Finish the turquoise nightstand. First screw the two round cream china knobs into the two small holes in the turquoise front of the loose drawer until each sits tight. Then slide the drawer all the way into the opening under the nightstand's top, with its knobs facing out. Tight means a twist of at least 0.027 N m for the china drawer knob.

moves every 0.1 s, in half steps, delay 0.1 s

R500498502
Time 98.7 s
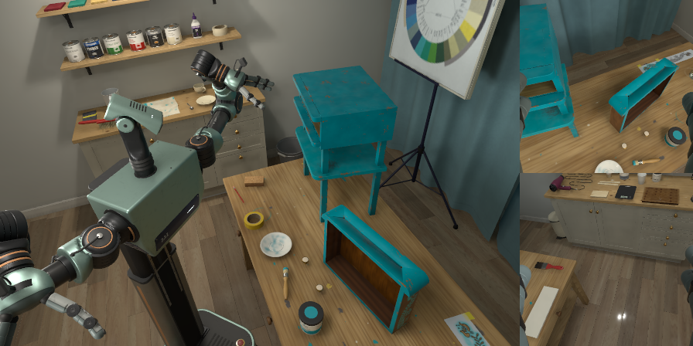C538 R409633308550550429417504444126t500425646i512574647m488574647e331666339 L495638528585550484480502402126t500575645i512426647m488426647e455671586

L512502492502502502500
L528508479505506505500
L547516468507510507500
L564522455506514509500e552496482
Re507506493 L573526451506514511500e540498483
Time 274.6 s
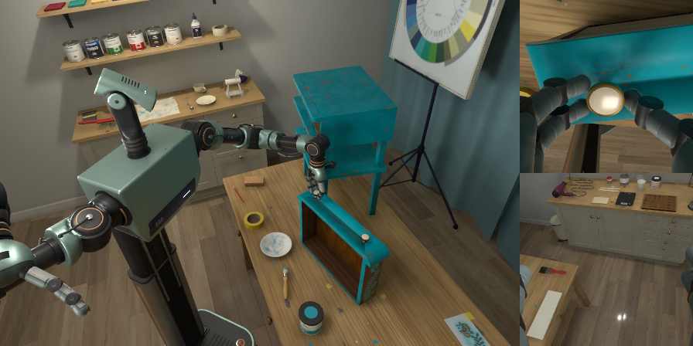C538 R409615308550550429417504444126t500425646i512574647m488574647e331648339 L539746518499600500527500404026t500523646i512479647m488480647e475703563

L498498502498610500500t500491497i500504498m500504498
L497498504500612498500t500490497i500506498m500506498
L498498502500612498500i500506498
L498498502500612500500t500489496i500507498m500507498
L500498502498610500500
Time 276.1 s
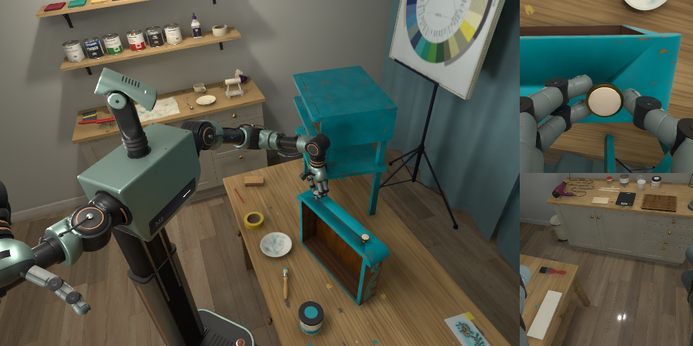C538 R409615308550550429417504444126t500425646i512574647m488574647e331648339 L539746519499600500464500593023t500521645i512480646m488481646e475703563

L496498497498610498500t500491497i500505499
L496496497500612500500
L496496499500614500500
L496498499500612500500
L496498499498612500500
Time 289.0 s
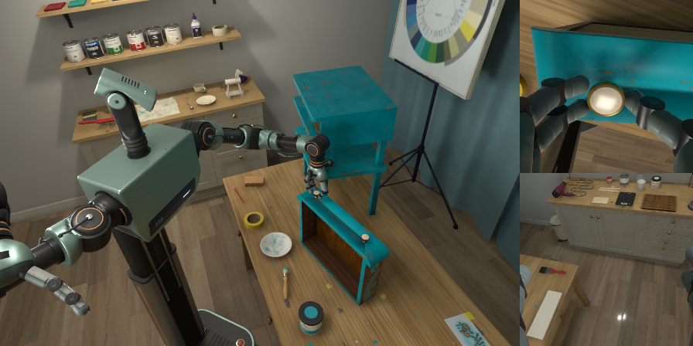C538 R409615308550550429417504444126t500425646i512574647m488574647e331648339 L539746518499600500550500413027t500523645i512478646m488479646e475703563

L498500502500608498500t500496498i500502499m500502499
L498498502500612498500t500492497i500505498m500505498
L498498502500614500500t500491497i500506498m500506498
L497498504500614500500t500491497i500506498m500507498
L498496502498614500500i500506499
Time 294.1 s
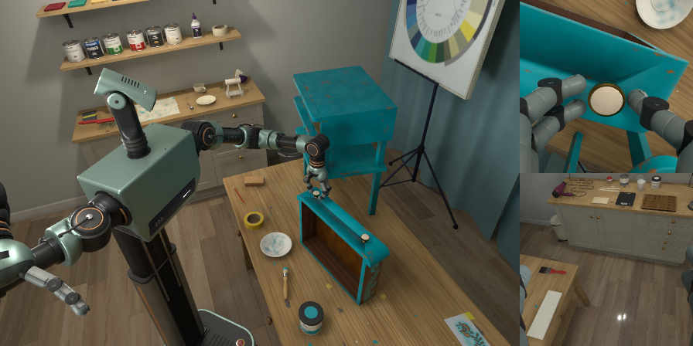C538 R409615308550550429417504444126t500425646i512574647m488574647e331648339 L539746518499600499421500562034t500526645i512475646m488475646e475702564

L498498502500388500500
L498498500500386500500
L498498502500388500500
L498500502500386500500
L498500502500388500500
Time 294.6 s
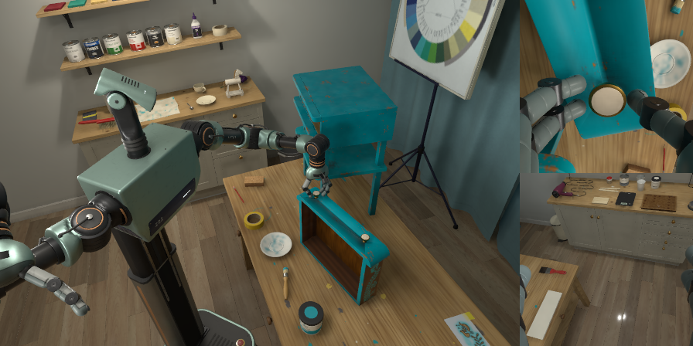C538 R409615308550550429417504444126t500425646i512574647m488574647e331648339 L539746518500600500406500465034t500526645i512475646m488475646e475703563

L498498500500388502500
L498498502500388502500
L498498502500388500500
L498498502502388500500
L498498502500388500500
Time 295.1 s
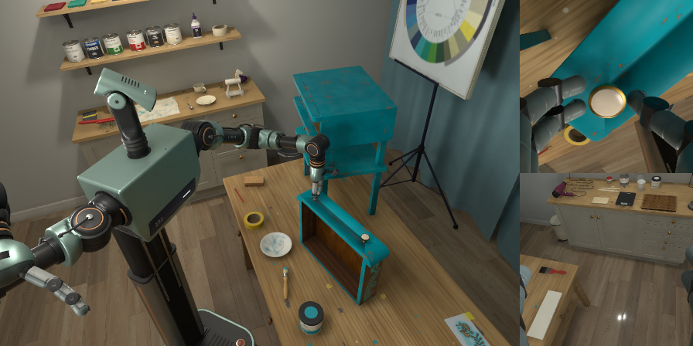C538 R409615308550550429417504444126t500425646i512574647m488574647e331648339 L539746518499600500482500402034t500526645i512475646m488475646e475702563

L498498502500390500500
L498498502500396500500
L498498500500432500500
L498498502500474500500
hold
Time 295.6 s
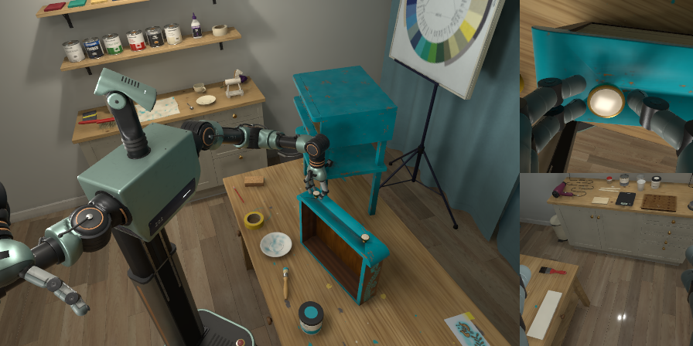C538 R409615308550550429417504444126t500425646i512574647m488574647e331648339 L539746518500600499558500418034t500526645i512475646m488475646e475702564

hold
L498498502500506500500t500496500i500503500m500504500
L498498502500518500500i500504500
L498498502500552500500t500495500m500504500
L498500502500590500500t500501500i500504500m500503500
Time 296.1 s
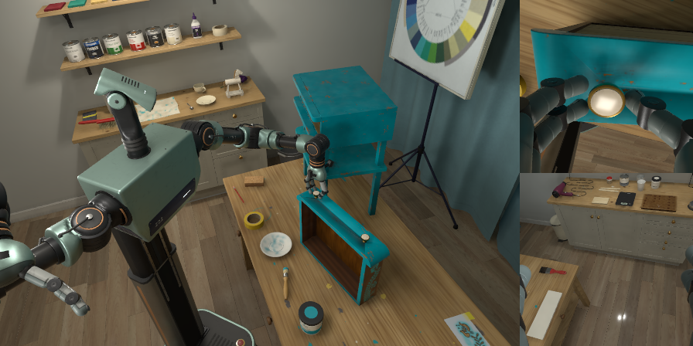C538 R409615308550550429417504444126t500425646i512574647m488574647e331648339 L539746518500600499550500413028t500524645i512478646m488478646e475702564

L498500502500608498500t500497499i500501500m500501500
L498498502500614498500t500493498i500502499m500503499
L498498502500612500500t500489497i500505499m500506498
L498498502500616500500
L497498504498614500500t500489497i500506499m500507498
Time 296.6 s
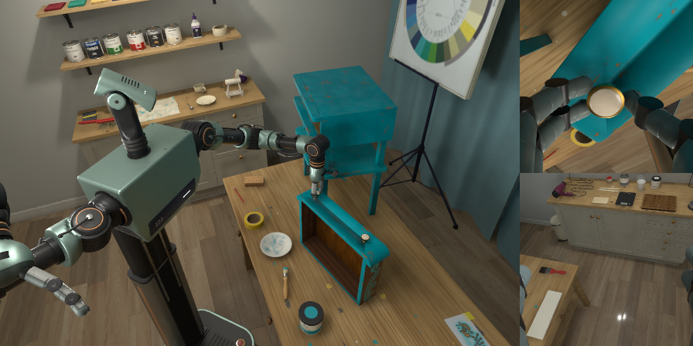C538 R409615308550550429417504444126t500425646i512574647m488574647e331648339 L539747518499600500455500411023t500521645i512481646m488481646e475703563

L499498504498612500500i500506498m500508498
L499498504500614500500
L498498502500614498500
L498498502498614498500m500507498
L498498502498614500500t500491497
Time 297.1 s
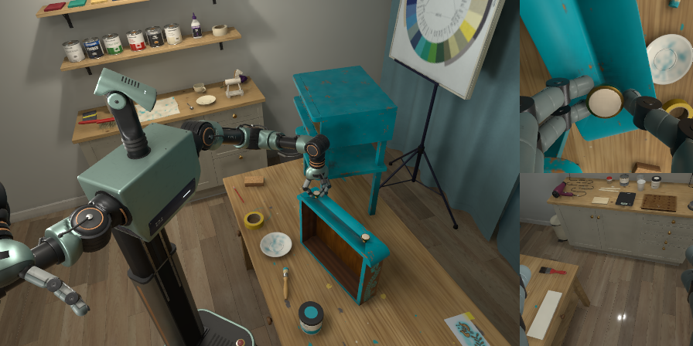C538 R409615308550550429417504444126t500425646i512574647m488574647e331648339 L539747518500600500400500492022t500521645i512482646m488481646e475703563

L500498502500614500500i500505499m500506498
L500498502500612500500
L500498502500614500500t500492497
L498498500500614498500
L498498500498612498500i500504499
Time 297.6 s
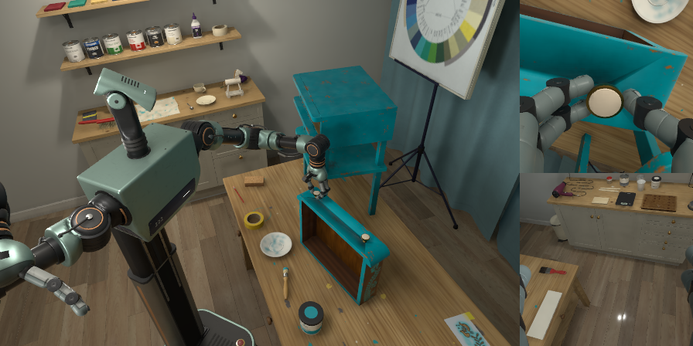C538 R409615308550550429417504444126t500425646i512574647m488574647e331648339 L539747518499600500442500582022t500521645i512482646m488481646e475703563

L498496500498612500500m500505499
L500498500500614500500t500491497
L500498500500614500500i500505498m500506498
L498498500500612500500
L498498500498614498500
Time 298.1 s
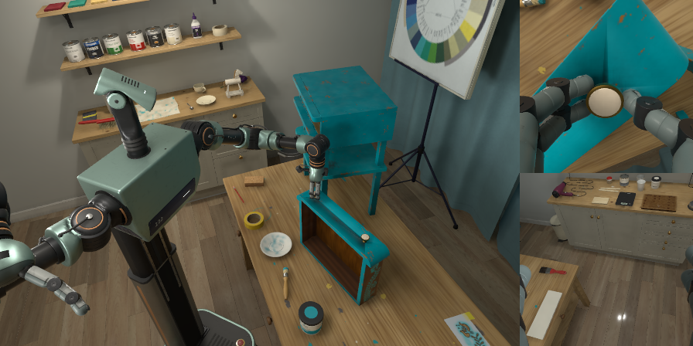C538 R409615308550550429417504444126t500425646i512574647m488574647e331648339 L539747518499600500539500592023t500521645i512481646m488481646e475703563

L498496500498616498500
L498496500500616500500t500491497
L498496500500614500500
L498496500500612500500t500490497i500506498m500507498
L496496501498614498500
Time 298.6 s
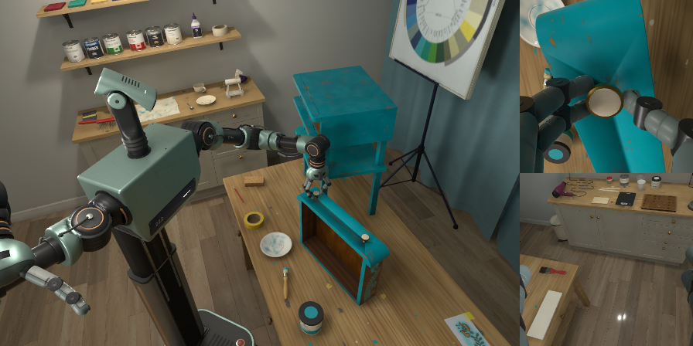C538 R409615308550550429417504444126t500425646i512574647m488574647e331648339 L539747518499600500599501513022t500521645i512481646m488481646e475703563

L496498501498608498500
L496498501500566500500
L498496502500528500500
hold
hold
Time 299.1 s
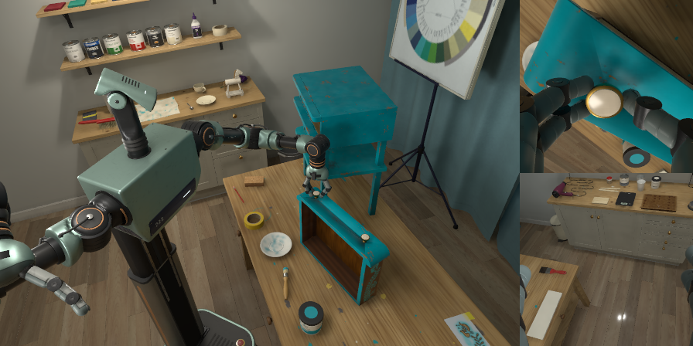C538 R409615308550550429417504444126t500425646i512574647m488574647e331648339 L539747518500600499588500453022t500521645i512482646m488481646e475703563

Lt500492497i500505498m500506498
hold
L496496501
hold
L496494501
Lt500490497m500507498
L496496501
Li500506499
L496496501500498500500t500495498i500503499m500504499
L496496501500494500500t500501500i500500499m500499500
L496496501500490500500t500502500i500498500m500498500
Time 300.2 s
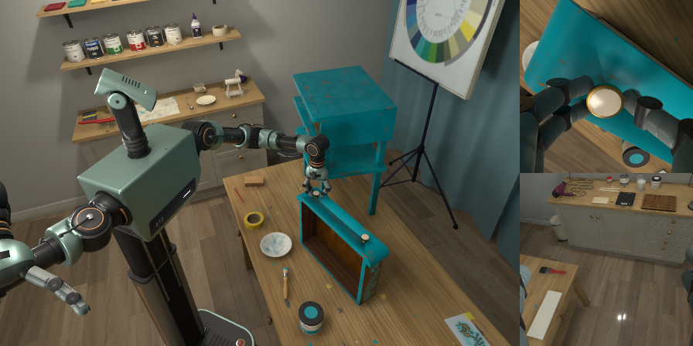C538 R409615308550550429417504444126t500425646i512574647m488574647e331648339 L539747518500600499589500454023t500522645i512481646m488481646e475702564

L496496501500486500500t500502500i500497500m500497500
L498496502500462500500t500503500i500496500m500496500
L498498502500424500500i500497500
L498498502500398500500
L498498502500390502500i500498501m500498500
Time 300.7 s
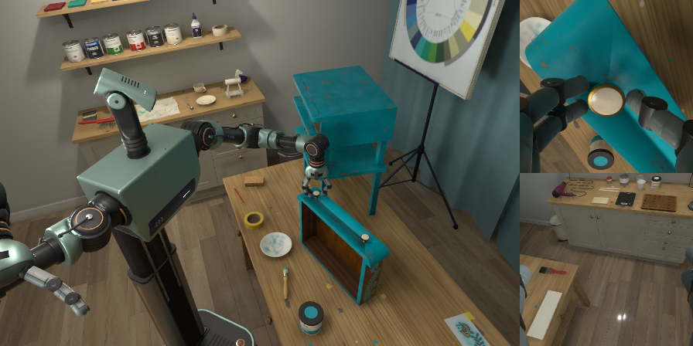C538 R409615308550550429417504444126t500425646i512574647m488574647e331648339 L539746518500600499600500493032t500526646i512477646m488476646e475702564

L500498502500388502500
L498500502502388500500i500498501
L498498502502390500500
L498498500500388500500
L498498500500388500500i500499500
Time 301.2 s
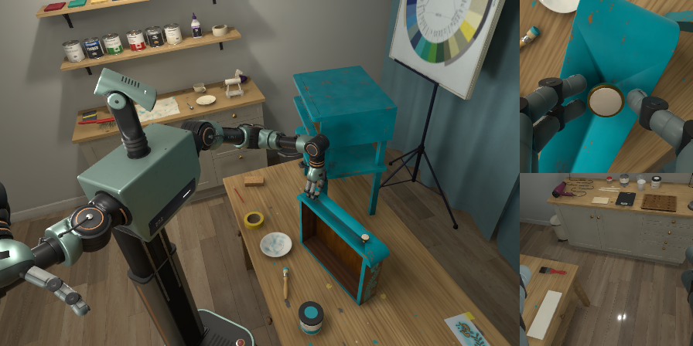C538 R409615308550550429417504444126t500425646i512574647m488574647e331648339 L539746518500600500559500581034t500526646i512475647m488475646e475702564

L498498502500386500500
L498498502500386500500
L498498502500388500500
L498498502500386502500
L498498502500386502500
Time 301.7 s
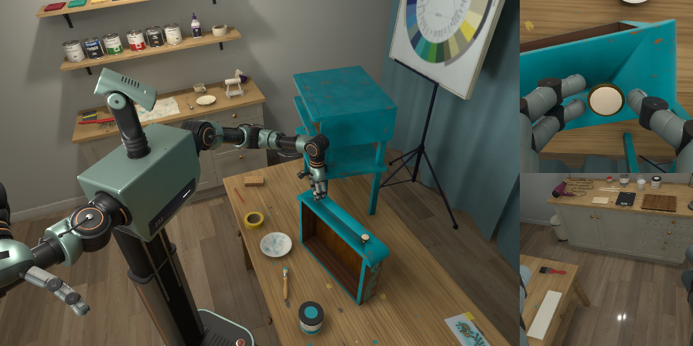C538 R409615308550550429417504444126t500425646i512574647m488574647e331648339 L539746518500600500461500592034t500526646i512475647m488475646e475702564

L498500502500388500500
L498500502500386500500
L498498502500388500500
L498498502500390500500
L498498502500388500500
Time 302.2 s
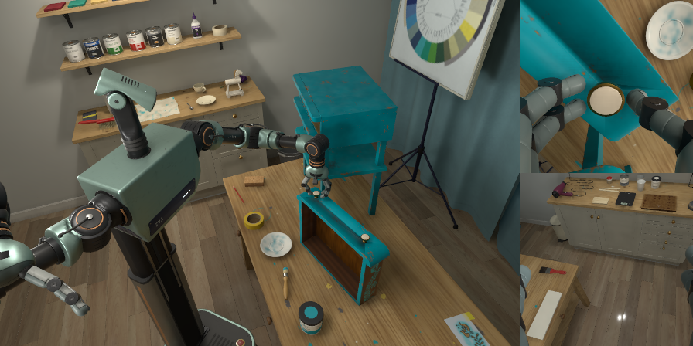C538 R409615308550550429417504444126t500425646i512574647m488574647e331648339 L539746518500600500401500515034t500526646i512475647m488475646e475702564

L498498502500390500500
L498498502500390500500
L498498500500386500500
L498498500500386502500
L498498502500386502500
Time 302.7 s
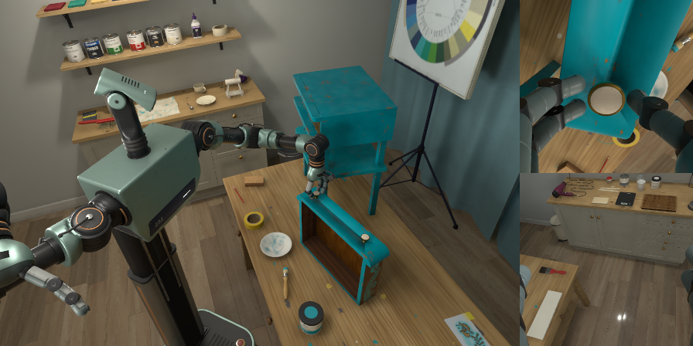C538 R409615308550550429417504444126t500425646i512574647m488574647e331648339 L539746518500600499435500424034t500526646i512475647m488475646e475702564

L498498502502388500500
L498498502502390500500
L498498502500386500500
L500498502500388500500
L498498502500412500500
